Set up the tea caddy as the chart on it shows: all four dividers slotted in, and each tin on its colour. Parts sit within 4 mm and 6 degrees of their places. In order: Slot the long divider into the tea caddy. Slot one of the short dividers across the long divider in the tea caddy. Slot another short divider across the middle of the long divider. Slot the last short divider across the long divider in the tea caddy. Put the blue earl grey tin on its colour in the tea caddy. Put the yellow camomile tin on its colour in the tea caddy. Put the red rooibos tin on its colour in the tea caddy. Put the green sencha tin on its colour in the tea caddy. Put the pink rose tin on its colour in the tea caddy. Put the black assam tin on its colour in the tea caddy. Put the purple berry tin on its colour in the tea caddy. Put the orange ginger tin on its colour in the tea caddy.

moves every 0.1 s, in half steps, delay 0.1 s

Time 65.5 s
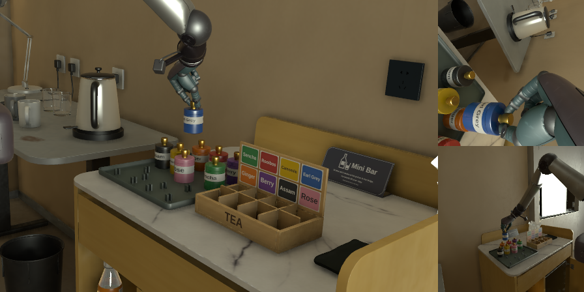C515 R488557569538586533435500576005t515531624i516558625m506544568r490540561l480538555e430454500

R535510348
R534512347
R536512347500502500500
R542512348500504500500
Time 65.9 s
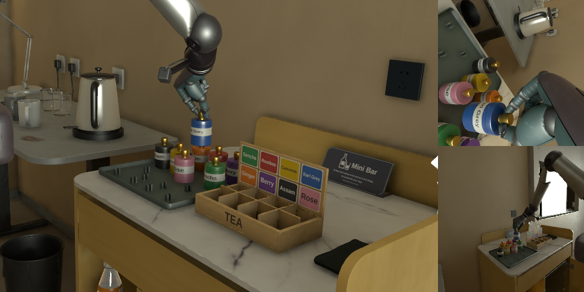C515 R495559542538587532437500577005t515531624i516558625m506544568r490540561l480538555e436450490

R551512354
R564512360
R576512366497502501500
R590512375
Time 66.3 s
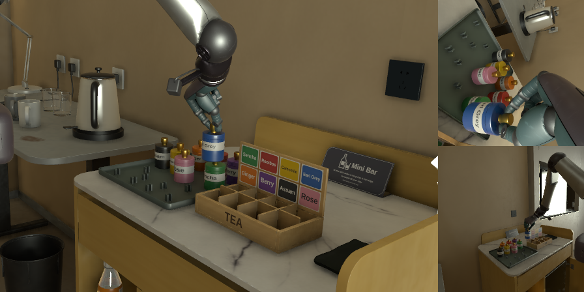C515 R502561522539586531438500578005t515531624i516558625m506544568r490540561l480538555e442451485

R600512381500504500500
R609512390500504500500
R613512395500504500500
R616514397
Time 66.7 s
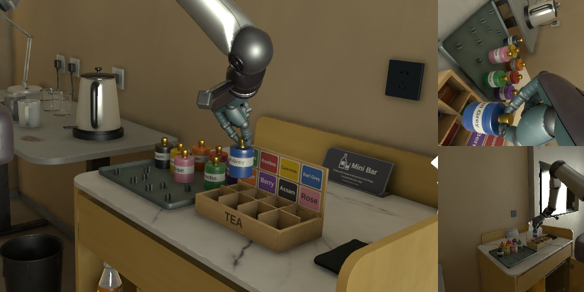C515 R518563503539587531439500579005t515531624i516558625m506544568r490540561l480538555e453457480

R613516402500502500500
R601522413
R580526430500504500500
R550522454
